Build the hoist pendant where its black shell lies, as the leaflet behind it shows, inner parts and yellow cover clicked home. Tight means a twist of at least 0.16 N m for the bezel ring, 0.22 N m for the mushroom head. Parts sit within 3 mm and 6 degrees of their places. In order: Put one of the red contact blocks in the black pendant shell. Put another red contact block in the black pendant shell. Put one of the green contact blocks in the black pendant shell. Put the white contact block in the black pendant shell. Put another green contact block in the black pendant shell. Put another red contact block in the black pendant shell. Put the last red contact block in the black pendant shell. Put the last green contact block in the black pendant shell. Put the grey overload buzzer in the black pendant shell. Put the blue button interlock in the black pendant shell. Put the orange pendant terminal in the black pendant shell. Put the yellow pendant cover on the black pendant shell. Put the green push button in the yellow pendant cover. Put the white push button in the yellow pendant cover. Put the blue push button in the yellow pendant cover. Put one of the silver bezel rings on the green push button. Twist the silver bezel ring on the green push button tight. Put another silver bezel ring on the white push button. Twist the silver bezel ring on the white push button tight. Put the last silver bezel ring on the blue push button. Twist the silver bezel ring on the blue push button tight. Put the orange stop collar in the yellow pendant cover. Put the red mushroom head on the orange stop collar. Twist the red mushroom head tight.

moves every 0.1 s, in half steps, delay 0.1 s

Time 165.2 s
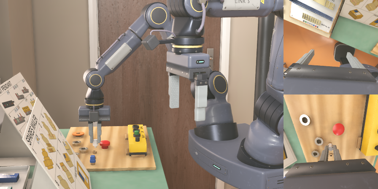C512 R457620604499600500600501505015e511509620 L522559461500600500465500594110e591499500

R561432545
R577450559
R590470570
R596488570
R592496569
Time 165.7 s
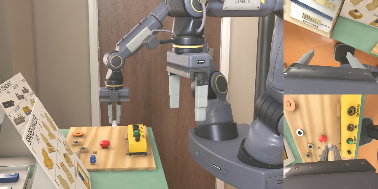C512 R475607619499600499600501505015e531498635 L522559461500600500465500594110e591499500

R579504558
R564512548
R540524531
R525532519
R512530508
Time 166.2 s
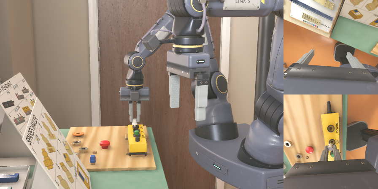C512 R492611631500600499600500505015e544496648 L522559461500600500465500593110e590499500

R505520504
hold
R502502501
hold
hold
hold
